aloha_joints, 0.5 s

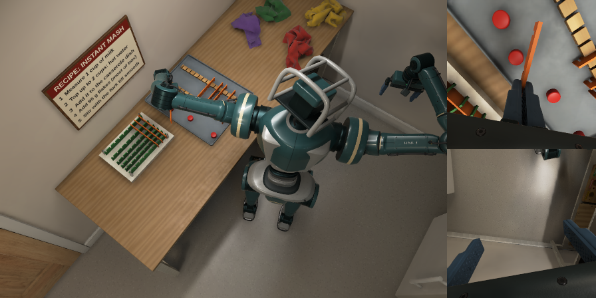R joints 6 115 17 117 124 -98 32, 313 -365 1161, 0 0 -100, 0 100 0, 110. L joints 30 122 -74 100 -63 50 -6, 184 624 911, 0 0 -100, 35 -94 0, 3. Torso joints 400. Base. Camera -610 72 2379, 38 14 -91, 27 -96 -3
[0.528, 2.124, -1.295, 1.754, -1.104, 0.873, -0.105, 0.02, 0.113, 2.015, 0.301, 2.040, 2.161, -1.712, 0.556, 1.00, 0.400, 0.000, 0.000, 0.000]

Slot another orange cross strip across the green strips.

[0.637, 2.206, -1.573, 1.607, -0.924, 0.850, -0.114, 0.00, 0.113, 2.016, 0.302, 2.040, 2.160, -1.712, 0.555, 1.00, 0.400, 0.000, 0.000, 0.000]
